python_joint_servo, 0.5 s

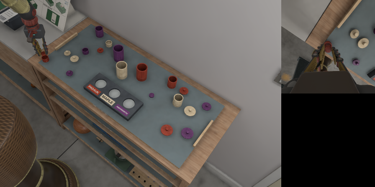R joints -3 26 36 88 0 29 -14, 590 31 94, 0 0 -100, 31 -95 0, 25. Torso joints 420. Base. Camera -273 -761 1232, 55 13 -83, 28 -96 3
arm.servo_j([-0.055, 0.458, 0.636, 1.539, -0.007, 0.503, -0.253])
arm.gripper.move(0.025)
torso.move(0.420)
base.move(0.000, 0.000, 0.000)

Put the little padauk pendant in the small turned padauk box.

arm.servo_j([-0.057, 0.500, 0.649, 1.516, -0.008, 0.471, -0.250])
arm.gripper.move(0.022)
